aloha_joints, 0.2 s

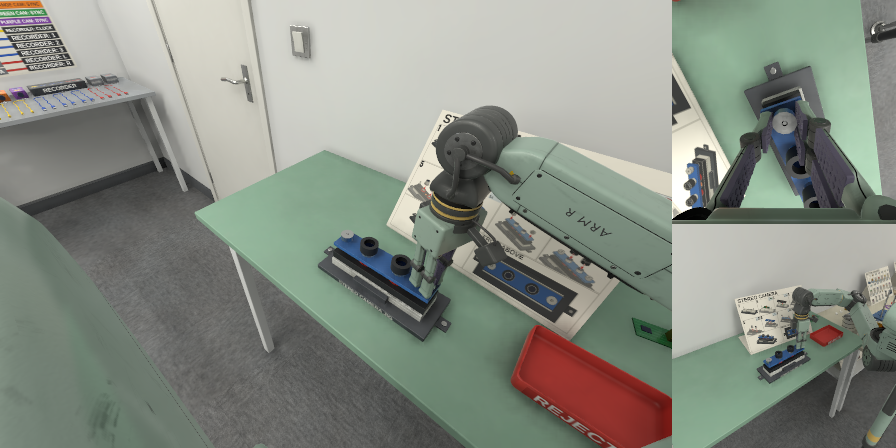R joints 44 101 -65 124 -66 104 -162, 562 124 96, 0 0 -100, -92 39 0, 24. Torso joints 588. Base. Camera 222 54 477, 59 49 -64, 63 -77 0
[0.762, 1.769, -1.131, 2.156, -1.153, 1.812, -2.826, 0.20, 0.588, 0.000, 0.000, 0.000]

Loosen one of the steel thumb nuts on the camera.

[0.759, 1.767, -1.130, 2.157, -1.154, 1.814, -2.839, 0.14, 0.588, 0.000, 0.000, 0.000]
